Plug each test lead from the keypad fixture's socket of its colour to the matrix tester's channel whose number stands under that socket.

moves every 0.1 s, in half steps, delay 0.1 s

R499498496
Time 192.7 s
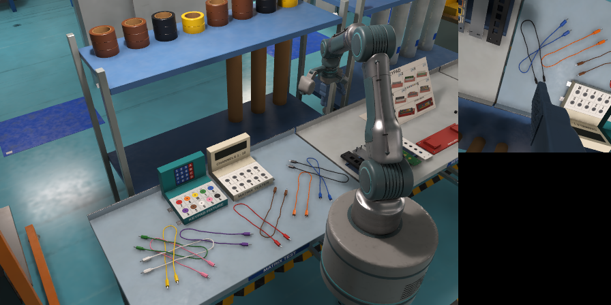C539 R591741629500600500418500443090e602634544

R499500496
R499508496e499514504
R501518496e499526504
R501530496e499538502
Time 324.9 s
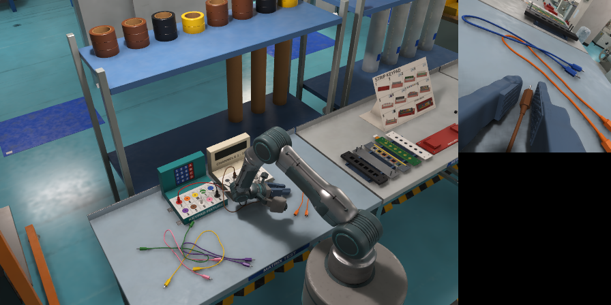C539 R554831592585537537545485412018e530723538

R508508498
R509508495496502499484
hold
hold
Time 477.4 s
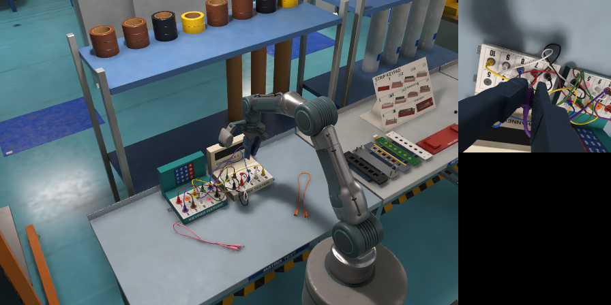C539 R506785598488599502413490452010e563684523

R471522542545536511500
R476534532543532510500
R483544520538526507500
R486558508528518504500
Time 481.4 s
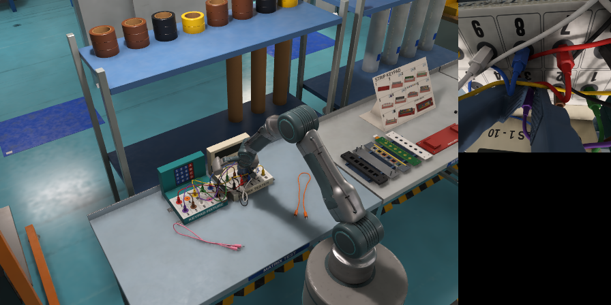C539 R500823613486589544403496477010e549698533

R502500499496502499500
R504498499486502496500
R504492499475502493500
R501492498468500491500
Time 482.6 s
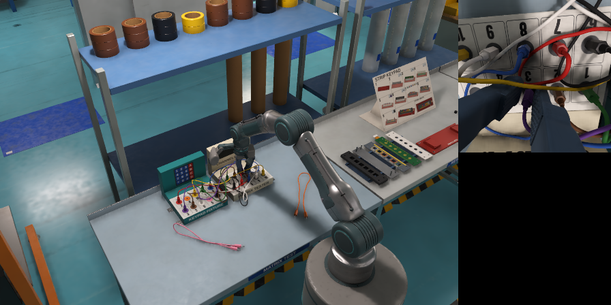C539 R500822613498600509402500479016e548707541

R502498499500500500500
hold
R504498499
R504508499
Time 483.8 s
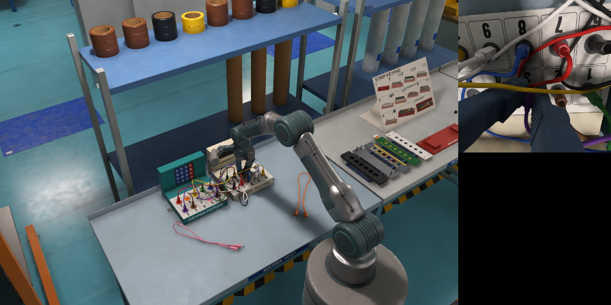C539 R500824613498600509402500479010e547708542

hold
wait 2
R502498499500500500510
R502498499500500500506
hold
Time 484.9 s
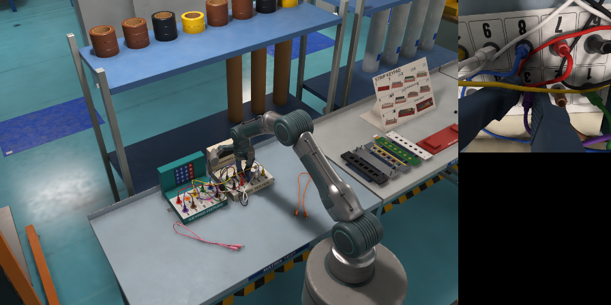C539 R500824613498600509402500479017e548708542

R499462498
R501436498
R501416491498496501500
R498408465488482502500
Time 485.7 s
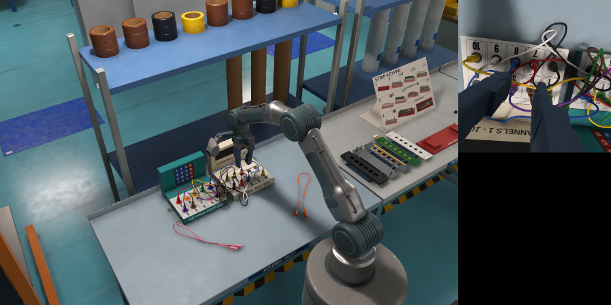C539 R498801595498600490412494453032e551696532

R488496385464450490500
R488498391464450486500
R488498393466452483500
R491498394469452480500
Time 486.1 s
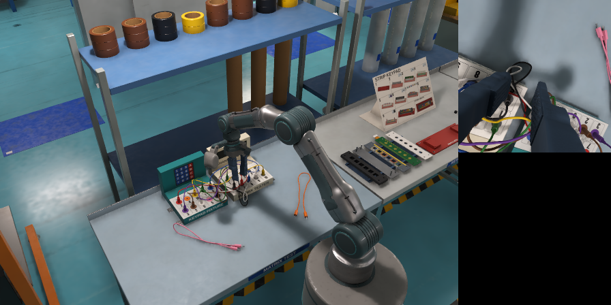C539 R495800572514594469432487428032e544698529

R489500395470452478500
R488502393472452475500
R488508393475452472500
R488512391480454468500
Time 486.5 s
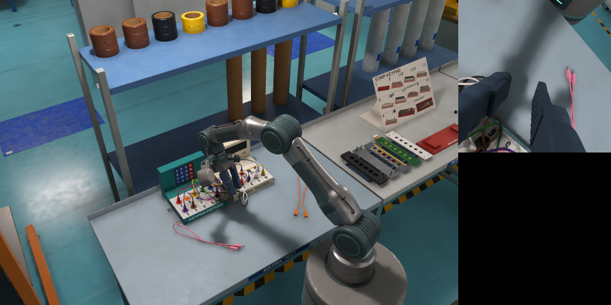C539 R492801551542582462458481411032e532704523

R487520389484454467500
R488532393486456467500
R490544399488460468500
R500558412494466473500
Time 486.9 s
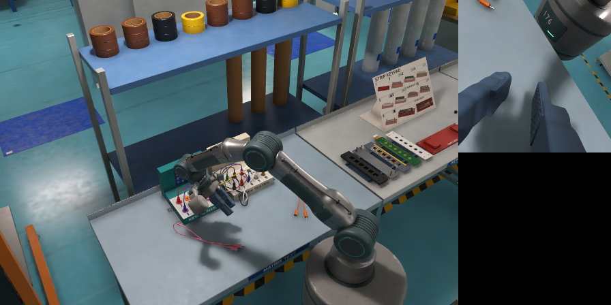C539 R489807528571565473483479404032e516714511

R513566427497470478500
R521560454499480484500
R522548475499488490500
R519532488
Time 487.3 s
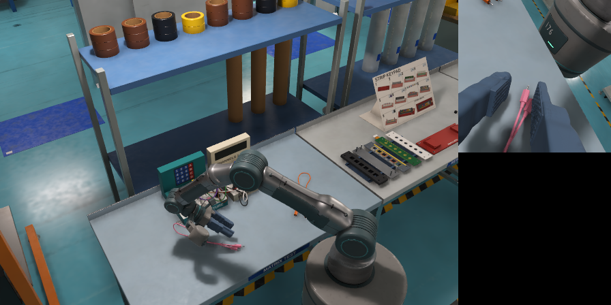C539 R492820517582555485496479402032e508724504

R514520492
R507510496
hold
hold
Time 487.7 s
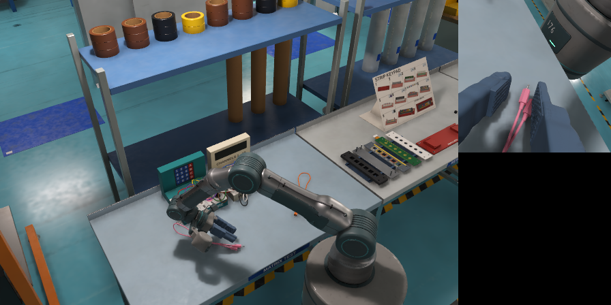C539 R493823516582555485497479402032e507725503

hold
hold
hold
R504496501
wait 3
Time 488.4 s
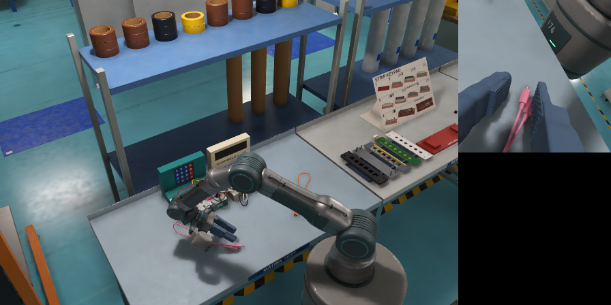C539 R494823517582555485497479402032e507724503

R512504498492502500489
R520510496482504501500
R524512497477506501500
R524512497478506503500
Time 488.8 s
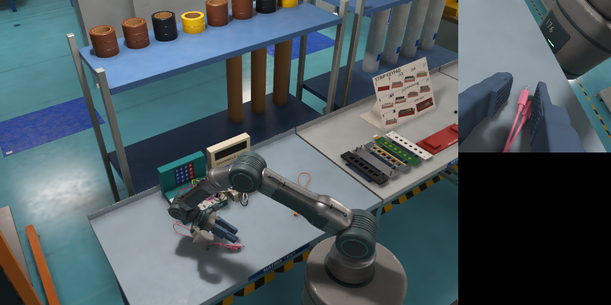C539 R496825516582554479495471405021e508725507

R524512495480506502500
R524510495480506502497
R515512495487504500500
R508516498
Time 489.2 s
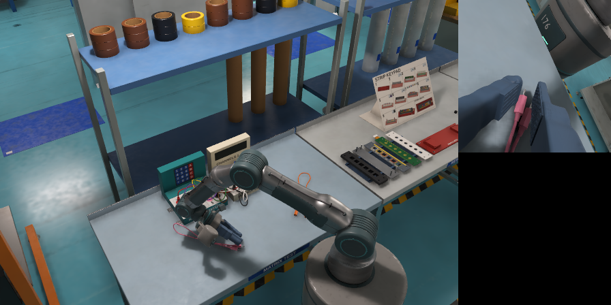C539 R500828515580551468491457410018e509727511

R502514499
R503510503504500501500
R502506508504498501500
R501504510506494500500
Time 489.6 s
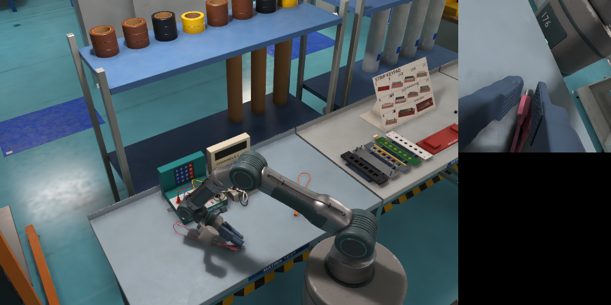C539 R500830516580550468491458410015e508729511

R498504515509490501500
R498504520513486502500
R496506522519482501500
R496506522525478501500
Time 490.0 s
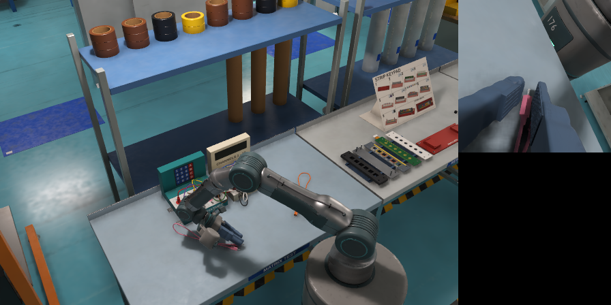C539 R500831519583552478498464407016e507729508

R496506520524478503500
R496504520518480503500
R498502520509484501500
R500500513502486501505
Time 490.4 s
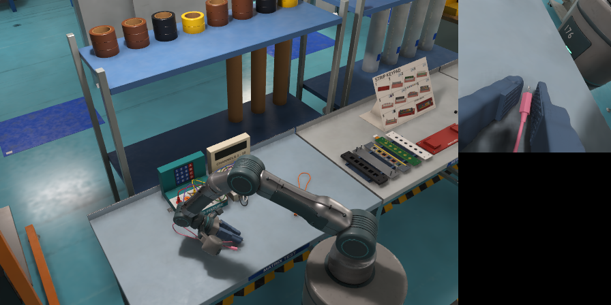C539 R499832523584554498511479403016e506728504

R502498506
R502494499501496502509
R496486501
R491480505500498500507
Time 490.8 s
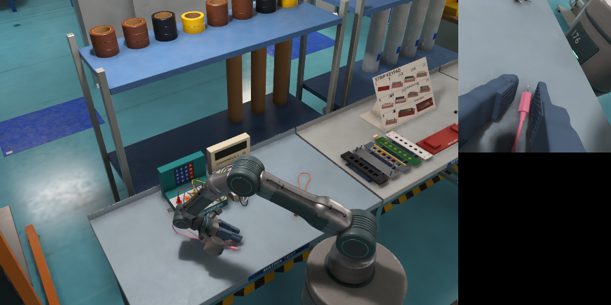C539 R499831523584555502516479403025e506726503

R485472498505494490500
R481468491508486479500
R478468488511480474500
R480470489511482476500
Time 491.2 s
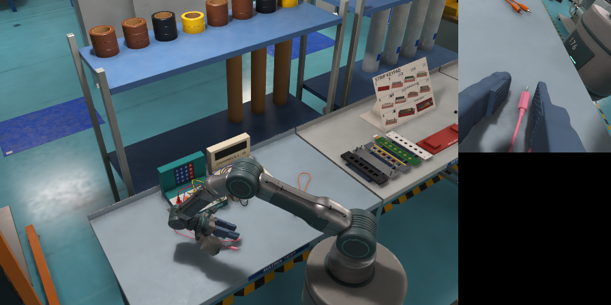C539 R495826523588546509520481404032e503731498

R490480495507488483500
hold
hold
R504496499
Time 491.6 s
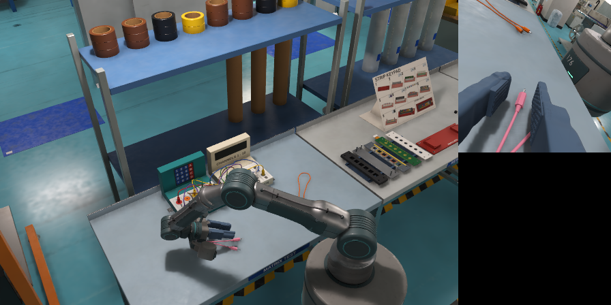C539 R492823522591537518525483405032e501734495

hold
hold
R512518507500508500490
R523536514500514500487
R527538513500512500500
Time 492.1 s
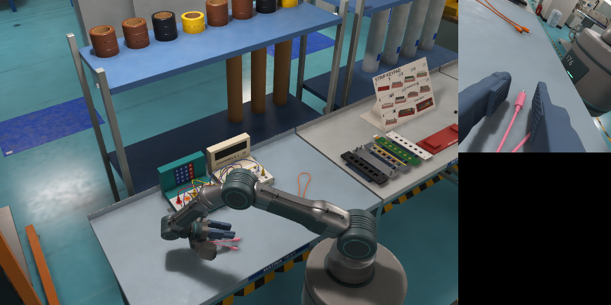C539 R494825523592537514522483404026e501737498

R523528501
R519520494
R518522497500500500496
R508510500
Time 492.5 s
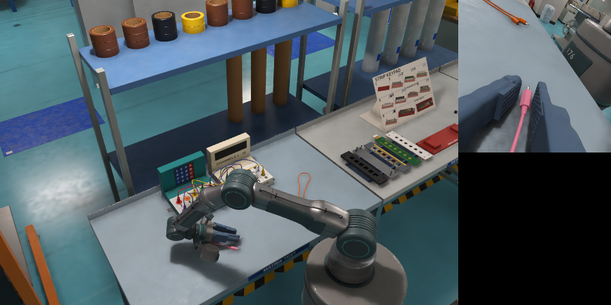C539 R497831524592536511518483403016e501739500

hold
hold
R508508498498500501485
hold
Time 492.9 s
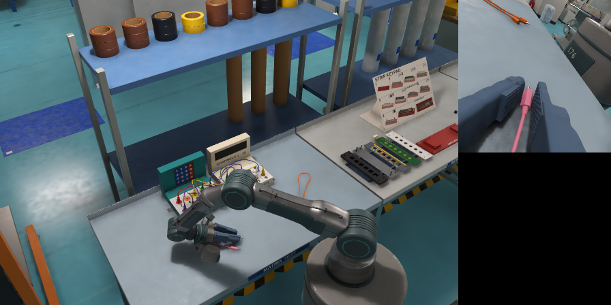C539 R497832524592537512519485403014e501739500

hold
R506506494
hold
hold
hold
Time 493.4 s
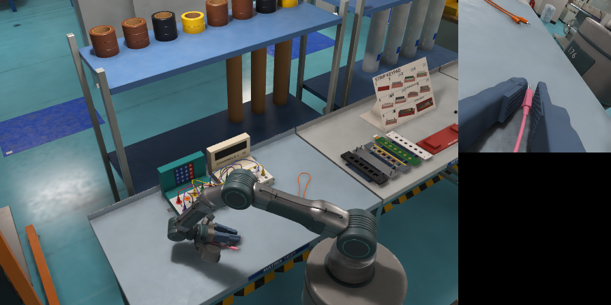C539 R498832524592537512518484403011e501739500

R504488499
R502466501498502501500
R498434507499512502500
R493412512499526509500
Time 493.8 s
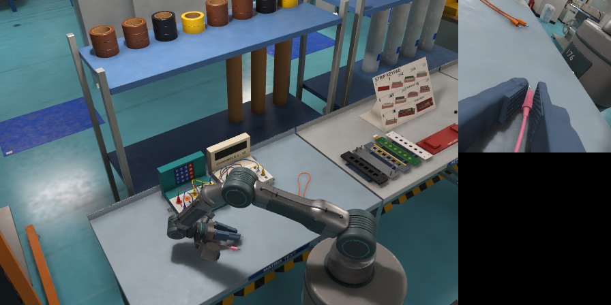C539 R497825524592537508516483403010e502734501

R485400526498542515500
R479400536498552521500
R475410543500556527500
R472422546505554530500
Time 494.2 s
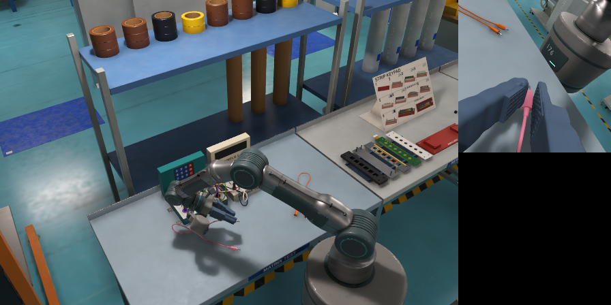C539 R493806531583551477484482403010e512722512

R470440547508552533500
R469456549513550536500
R468470552517548537500
R466480552522546537500
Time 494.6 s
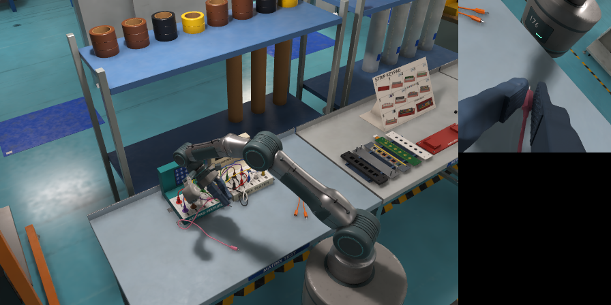C539 R486796542555571457454482413010e523713522

R466490552526544536500
R468494552529542535500
R469498549533542534500
R469500549537542533500
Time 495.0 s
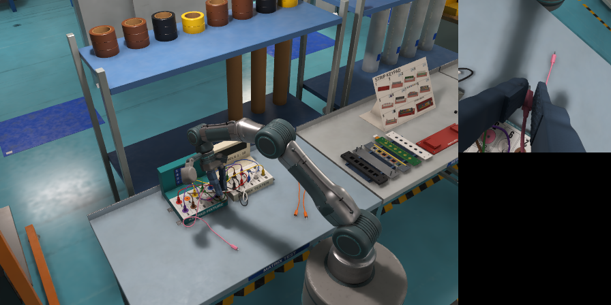C539 R478795553522589460433484428010e533702523

R466502548540540530500
R467502550544538526500
R467502550544538522500
R467502550546538520500
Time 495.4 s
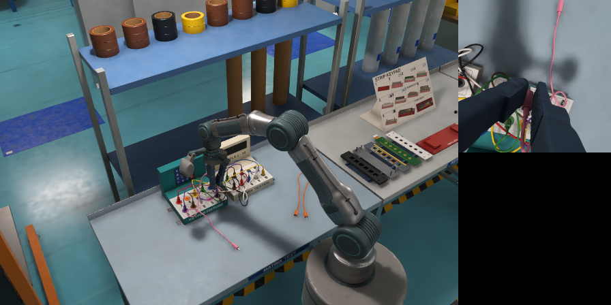C539 R471796563496599486417489446010e541693518

R467508550549538516500
R468516547550536514500
R478530532545530511500
R488544514538526509500
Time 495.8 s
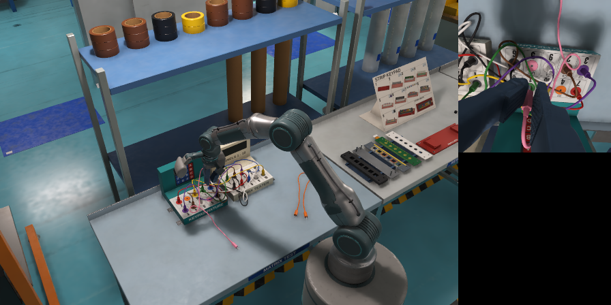C539 R464800573487597521406494467010e540690512

R498558499529520506500
R503566489521514502500
R506566479513506500500
R509556474
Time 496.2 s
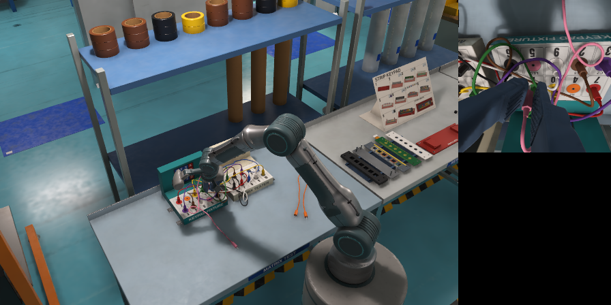C539 R464813572488592538403496477010e535693510

R509538476
R507520483
R505508490
R503500495
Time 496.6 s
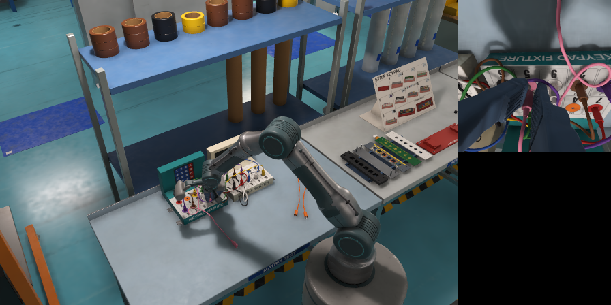C539 R465819568487592538403496477010e533694509

hold
hold
hold
hold
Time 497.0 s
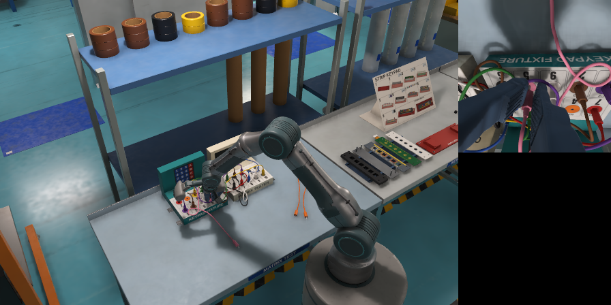C539 R465819568488592538403496477010e533694509

hold
hold
hold
hold
R502500499
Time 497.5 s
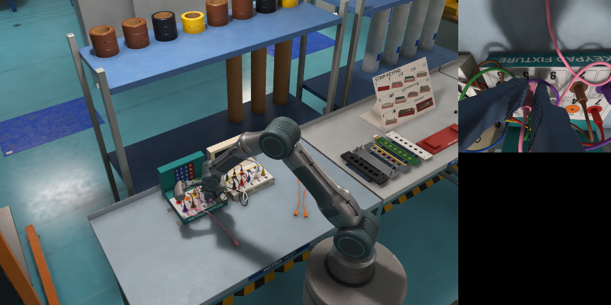C539 R465819568488592538403496477010e533694509

R502502501499500502500
R498502507
R496500514
R493500517
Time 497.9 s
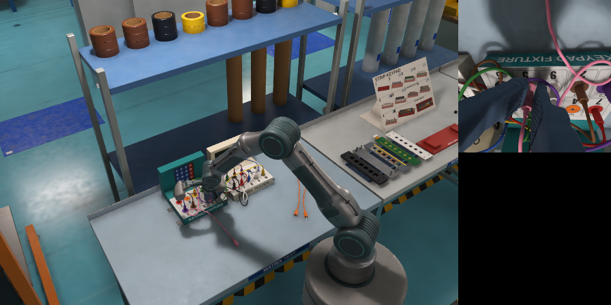C539 R464820570487592537403495477010e532695510

R495500516
R495498516
R495496516
R493496517
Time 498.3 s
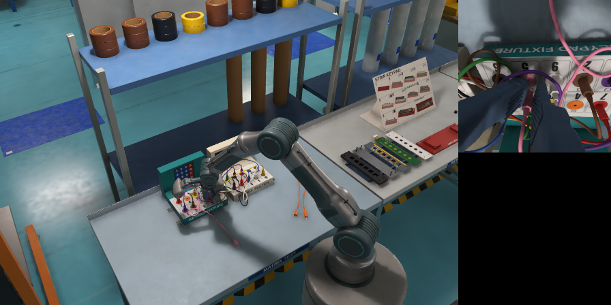C539 R462820573487592537403495477010e531697512

R493496517
R493498517
R495498516
R497498511
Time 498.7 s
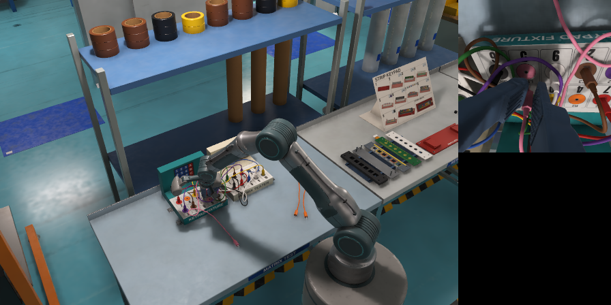C539 R460820576487592537403495477010e530699514

R502496506
R514494490
R524494476
R525496472
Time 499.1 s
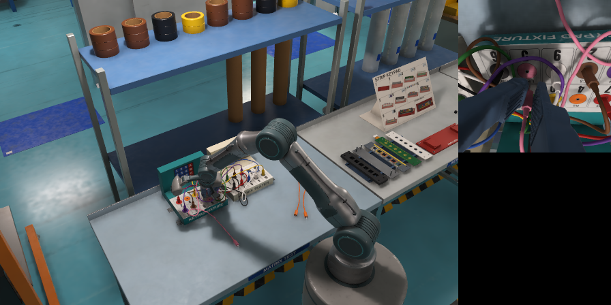C539 R462820575486592537403495477010e532697513

R520498477
R511498488
hold
hold
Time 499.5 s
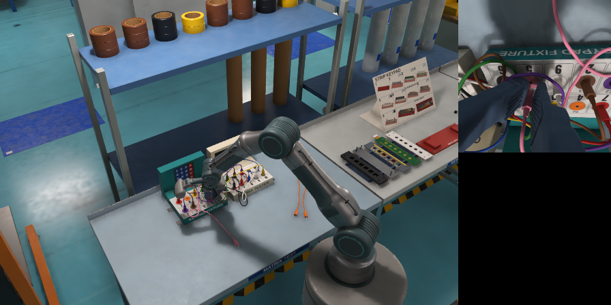C539 R464820572487592537403495477010e533696512

R501500498
hold
R501502498
R502504499
R502506499
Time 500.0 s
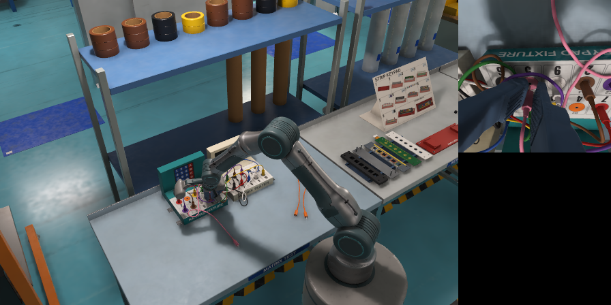C539 R464821572487592537403495477010e532696512

R504504499
R504504499
R504504499
hold
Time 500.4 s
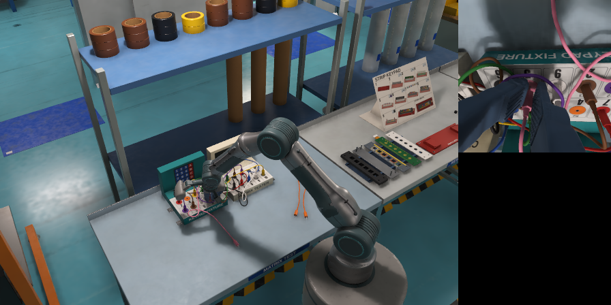C539 R464822572487592537403495477010e531697512

hold
R502512499
R502520499498500501500
R502520499
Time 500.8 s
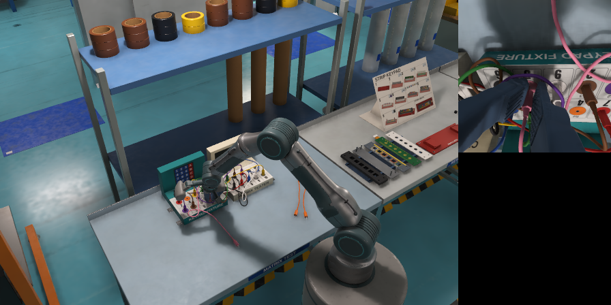C539 R464823572487592538403495477010e531698512

R502512499498500501510
R502508499498500501506
R502498499498500499500
R502494501489500497500
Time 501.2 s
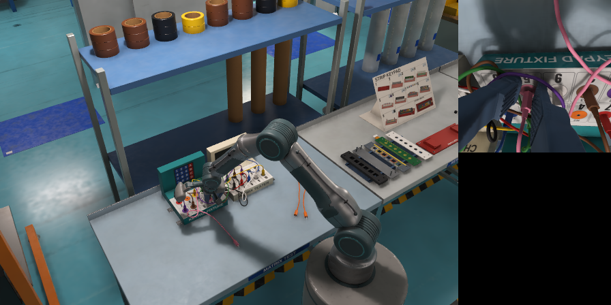C539 R464824571487592537403495477020e531698513

R502492501479502494500
R503490503474502491500
R502490501472502490500
R504492499472500490500
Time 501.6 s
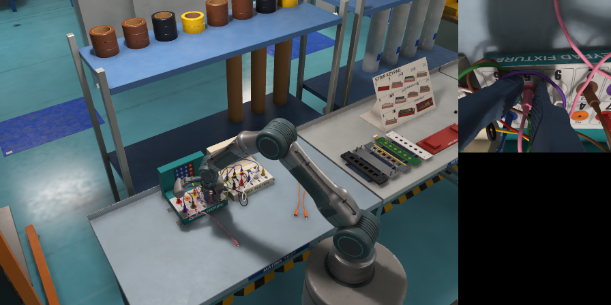C539 R464823572492597524402497479016e530701517

R505494496474500491500
R505494496484500495500
hold
hold
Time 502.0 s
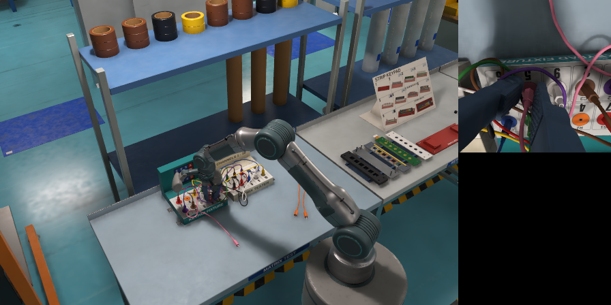C539 R464822571498600508402500479016e530704520

R502498499500500500484
hold
hold
hold
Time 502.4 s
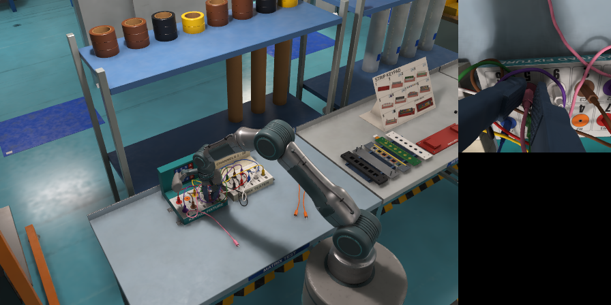C539 R464822571498600508402500479011e530704520

R504498501
R504508501
R504520501
R504534499
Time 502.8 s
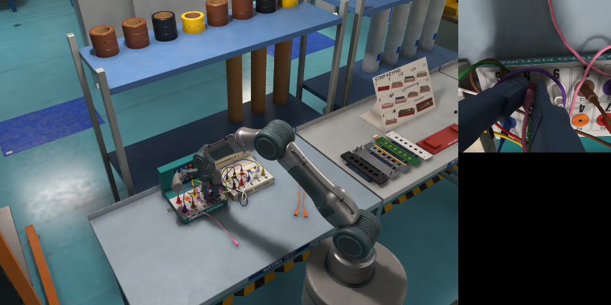C539 R464823571497600509402499479010e529704521

R504542499
R504538499
R504530499
R503516497
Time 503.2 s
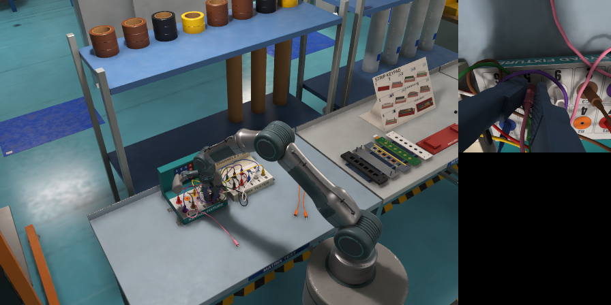C539 R464824572497599510402500479011e529706521

R503500497
R503496497
hold
hold
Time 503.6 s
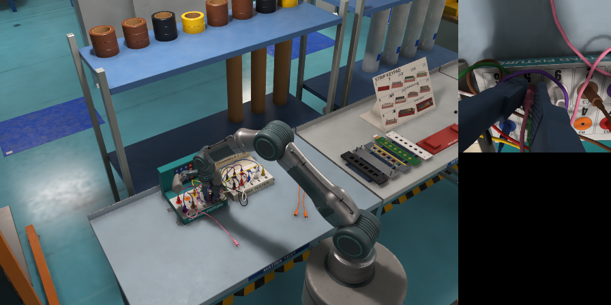C539 R464824572498600509402500479011e529705521

R504498499
R502498499500500500510
R502498499500500500506
hold
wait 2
